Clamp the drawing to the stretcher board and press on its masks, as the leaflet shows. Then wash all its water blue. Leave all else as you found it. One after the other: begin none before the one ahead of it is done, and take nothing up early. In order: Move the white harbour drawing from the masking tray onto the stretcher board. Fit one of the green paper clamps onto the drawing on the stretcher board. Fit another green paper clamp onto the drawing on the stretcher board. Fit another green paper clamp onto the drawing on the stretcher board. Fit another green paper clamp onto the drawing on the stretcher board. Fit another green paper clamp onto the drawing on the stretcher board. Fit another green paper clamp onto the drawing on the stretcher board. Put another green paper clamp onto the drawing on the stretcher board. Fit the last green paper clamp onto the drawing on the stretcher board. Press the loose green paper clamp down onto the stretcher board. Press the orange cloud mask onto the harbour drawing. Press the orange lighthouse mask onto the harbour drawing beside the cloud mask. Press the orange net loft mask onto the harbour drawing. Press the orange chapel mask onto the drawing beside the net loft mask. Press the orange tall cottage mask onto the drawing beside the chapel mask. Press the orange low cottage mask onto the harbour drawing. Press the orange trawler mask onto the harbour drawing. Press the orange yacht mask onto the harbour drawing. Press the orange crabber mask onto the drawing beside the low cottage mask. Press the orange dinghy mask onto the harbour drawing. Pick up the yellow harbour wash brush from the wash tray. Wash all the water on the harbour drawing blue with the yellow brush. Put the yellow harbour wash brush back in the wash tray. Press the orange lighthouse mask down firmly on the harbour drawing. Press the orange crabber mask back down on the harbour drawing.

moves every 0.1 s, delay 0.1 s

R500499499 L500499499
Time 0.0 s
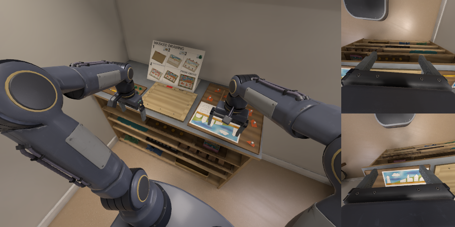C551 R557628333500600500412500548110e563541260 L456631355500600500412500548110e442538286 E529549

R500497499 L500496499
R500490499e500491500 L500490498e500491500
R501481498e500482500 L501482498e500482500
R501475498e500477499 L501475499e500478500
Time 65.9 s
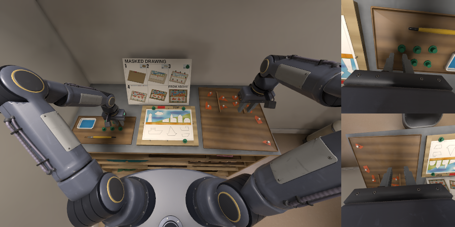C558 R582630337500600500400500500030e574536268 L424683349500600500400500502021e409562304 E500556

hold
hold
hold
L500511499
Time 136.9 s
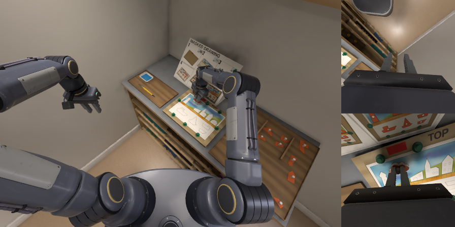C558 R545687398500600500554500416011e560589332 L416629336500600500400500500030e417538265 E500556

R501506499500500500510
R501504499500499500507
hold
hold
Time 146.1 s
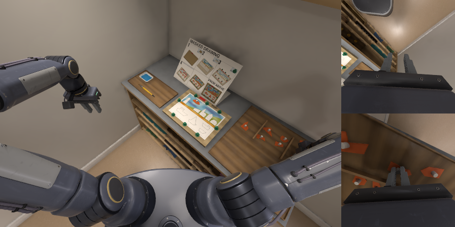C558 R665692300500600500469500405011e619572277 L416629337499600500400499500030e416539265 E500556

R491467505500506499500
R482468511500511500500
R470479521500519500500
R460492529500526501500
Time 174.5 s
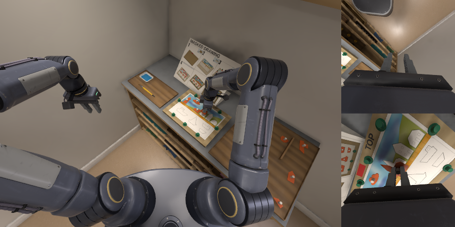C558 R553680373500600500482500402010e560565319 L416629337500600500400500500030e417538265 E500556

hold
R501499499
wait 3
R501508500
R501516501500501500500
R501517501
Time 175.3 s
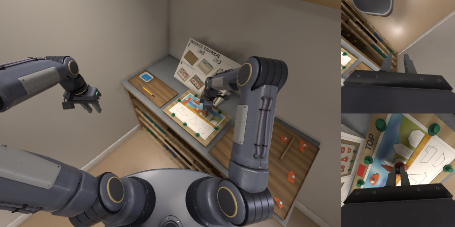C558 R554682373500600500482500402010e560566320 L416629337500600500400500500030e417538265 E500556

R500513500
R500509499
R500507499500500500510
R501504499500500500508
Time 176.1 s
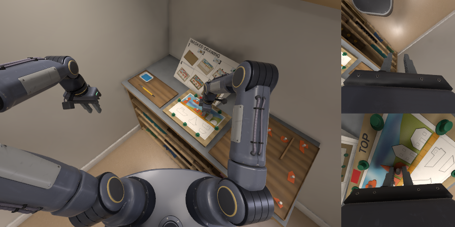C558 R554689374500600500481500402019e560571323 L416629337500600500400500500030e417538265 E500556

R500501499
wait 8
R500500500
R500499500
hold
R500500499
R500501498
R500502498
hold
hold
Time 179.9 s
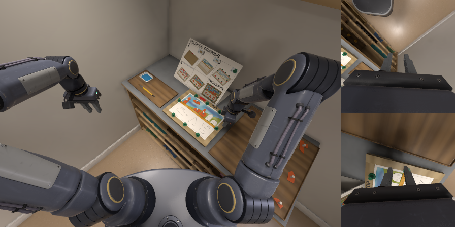C558 R582679347500600500456500410028e574555306 L416629337500600500400500500030e417538265 E500556

R542501460500511500500
R541501460500511500500
R541501460500511500500
R542501459500511500500
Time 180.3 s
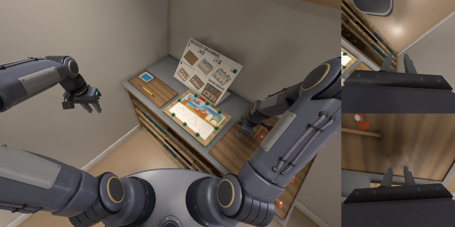C558 R602680328500600500441500420028e587552294 L416629337500600500400500500030e417538265 E500556

R541501461500510500500
R542502460499511500500e517501483
R542502460499511500500
R540501461500511500500
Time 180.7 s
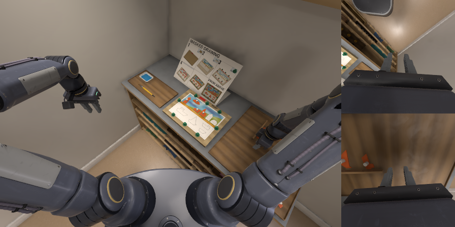C558 R617680314500600500430500428028e593552288 L416629337500600500400500500030e417538265 E500556

R541500459500511499500
R541501460500511499500
R542501460500511500500
R541501461500511500500
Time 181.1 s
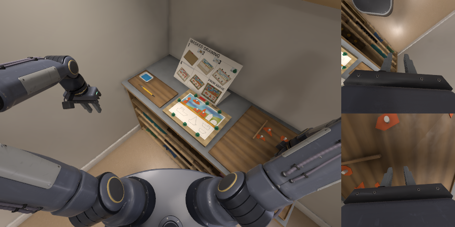C558 R635681297500600500419500441028e601553280 L416629337500600500400500500030e417538265 E500556

R541501461500511500500
R534501467500509500500
R527501473500507499500
R514500485500504499500
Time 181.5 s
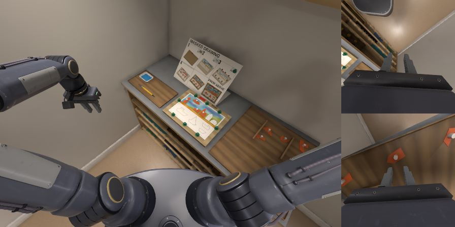C558 R652682281500600500411500454028e609558272 L416629337500600500400500500030e416539266 E500556

R505499494
hold
hold
hold
hold
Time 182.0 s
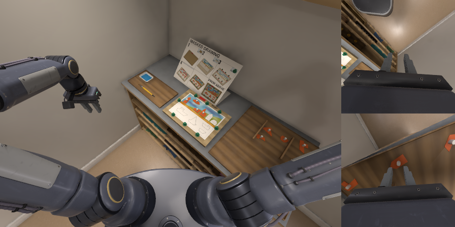C558 R653682280500600500410500455028e610558272 L416629337499600500400499500030e416539265 E500556

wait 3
R499507498
R499515496
R499519496
R500517496
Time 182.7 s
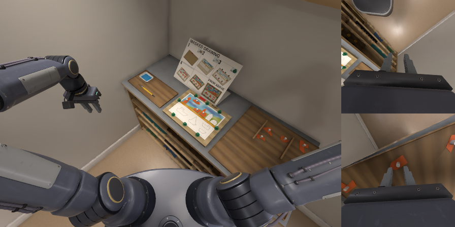C558 R653685280500600500411500455028e611560272 L416629337500600500400500500030e416539265 E500556

R500515497
R500511499
R499506499
hold
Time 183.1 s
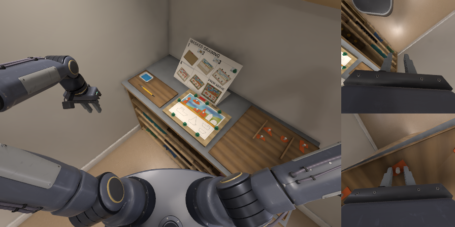C558 R653692279500600500410500455028e615565273 L416629337499600500400499500030e416539265 E500556

R499500499
R499500499500500500471
hold
hold
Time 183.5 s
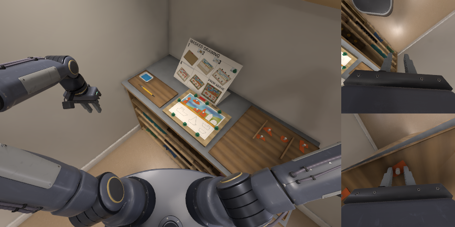C558 R653692279500600500410500455028e615565273 L416629337499600500400499500030e416539265 E500556

hold
hold
hold
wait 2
R500487499
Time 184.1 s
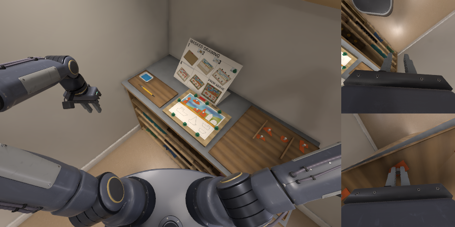C558 R653692279500600500410500455011e615565273 L416629337499600500400499500030e416539265 E500556

R499475500
R494467505
R487467511
R476477522500502500500
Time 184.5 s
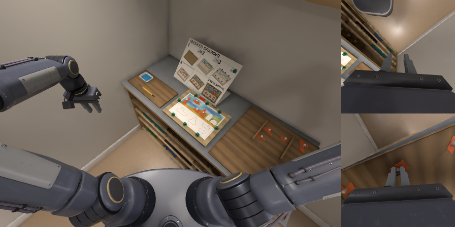C558 R652684280500600500410500455011e610559272 L416629337499600500400499500030e416539266 E500556

R466491532
R461499537500503501500
R461500537
R462500536500502500500
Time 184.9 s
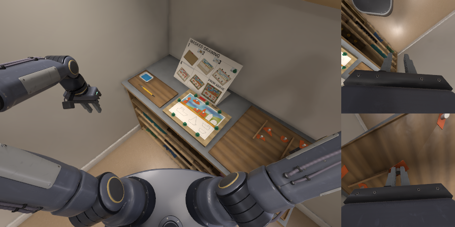C558 R639678292500600500409500458011e602553276 L416629337499600500400499500030e416539265 E500556

R461501537500503500500e481496524
R460501537e480497525
R460500536500502500500
R461500536501503500500
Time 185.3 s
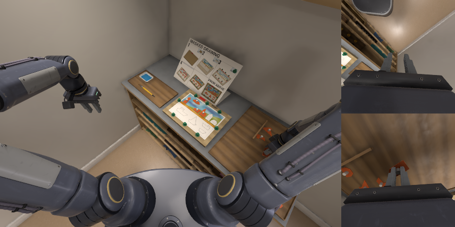C558 R621679310500600499408500462011e592551288 L416629337499600500400499500030e417539265 E500556

R461500536
R461500536500502501500
R461500537500503501500
R462500537500503500500
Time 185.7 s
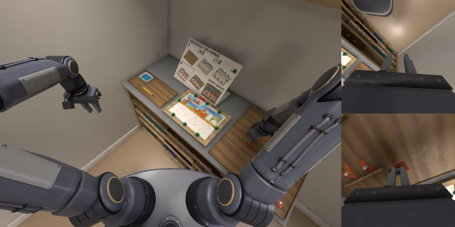C558 R606679324500600500406500465011e585551295 L416629337499600500400499500030e417538265 E500556

R461500537501502500500
R461500537501502500500
R462501536500502500500
R461501536500502500500
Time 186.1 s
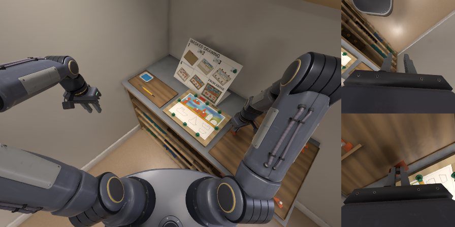C558 R588680342500600500405500469011e571554306 L416629337499600500400499500030e417538265 E500556

R461500536500503500500
R461500537501503501500e469511519
R462500536501502501500e470513518
R468500531501502500500e476512514
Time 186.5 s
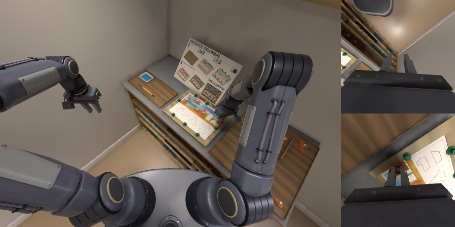C558 R573680356500600500404500472011e562557312 L416629337500600500400500500030e417538265 E500556

R475500524e483511510
R486500512500501500500
R496499503
hold
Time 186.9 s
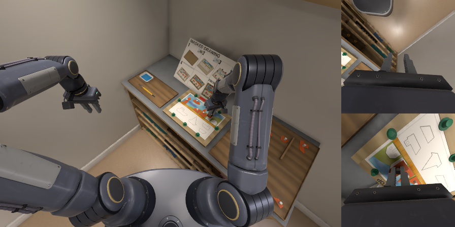C558 R562680366500600500403500474011e554561317 L416629336500600500400500500030e417538265 E500556

hold
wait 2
R501500499
R502500498
hold
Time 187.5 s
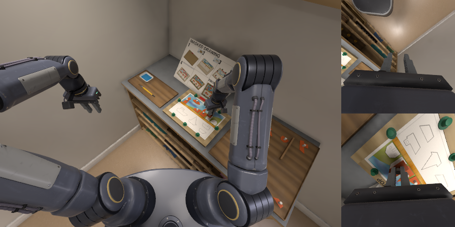C558 R563680367500600500403500474011e554561317 L416629337500600500400500500030e417538265 E500556

hold
hold
R500508500
R500516500500501500500
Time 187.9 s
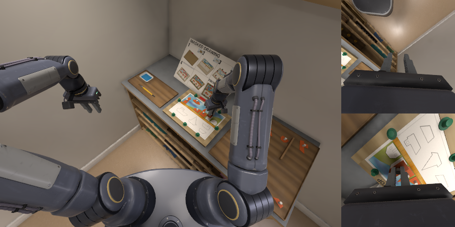C558 R563680366500600500403500474011e554561317 L416629337500600500400500500030e417538265 E500556

R500518500
R500514500
R500510499
R501507499500500500510
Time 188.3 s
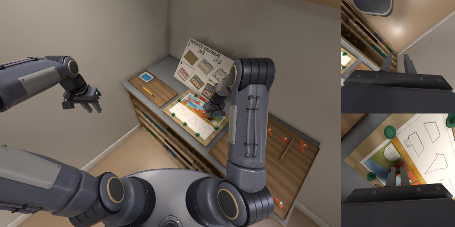C558 R563688367500600500403500475011e554566320 L416629337500600500400500500030e417538265 E500556

R501503499500500500507
hold
hold
hold
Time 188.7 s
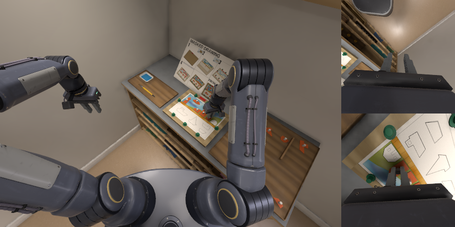C558 R563689367500600500403500475016e554567321 L416629337500600500400500500030e417538265 E500556

hold
hold
R500500499
hold
R500501499
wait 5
R500500499
hold
R500499499
hold
R501498500
R501499500
R501501499
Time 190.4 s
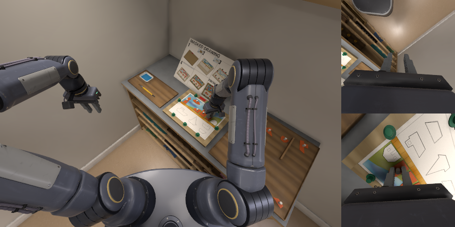C558 R563689367500600500403500475018e554567321 L416629337500600500400500500030e417538265 E500556

R500502498
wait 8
R500500499
hold
R500498499
R500495499
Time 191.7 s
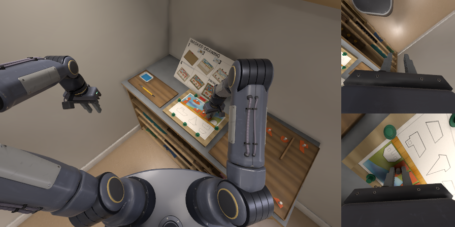C558 R563689367500600500403500475018e554567321 L416629337500600500400500500030e417538265 E500556

R500486499
R503477498501499500510
R514475495501497500500
R527479490500494500500
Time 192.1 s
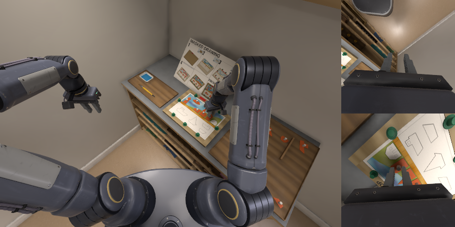C558 R565681366500600501404500473018e556561317 L416629337500600500400500500030e417538265 E500556

R541488486499492500500
R549497483500490500500
R554501481500488500500
R554502481500488500500
